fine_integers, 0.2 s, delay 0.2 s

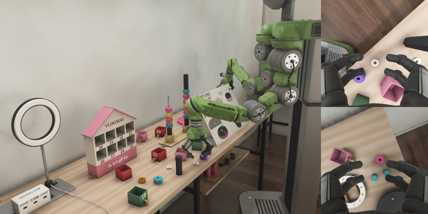R 307 -584 120, 23 -25 -94, -77 -64 -2, 49, tips 18 -32 132, 18 32 131, -18 32 131, -18 -32 131. L 485 383 51, -4 14 -99, 95 30 0, 46, tips 18 31 131, 18 -31 131, -18 -31 130, -18 31 130. Base. Camera 454 1598 674, 16 -94 -29, -99 -15 -4
30694,-58373,11988,26906,-12681,4811,4863,1843,-3216,13162,1842,3247,13144,-1842,3191,13126,-1842,-3234,13105,48470,38278,5075,-17902,-24308,-1337,4636,1842,3124,13083,1842,-3112,13071,-1842,-3060,13027,-1842,3071,13036,0,0,0

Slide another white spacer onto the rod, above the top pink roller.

29038,-58944,10250,26546,-12964,4646,4938,1842,-3269,13182,1842,3273,13152,-1842,3130,13074,-1842,-3260,13112,48481,38280,5068,-17898,-24302,-1345,4665,1842,3188,13164,1842,-3038,13061,-1842,-3073,13004,-1842,3096,13044,-1,-2,0
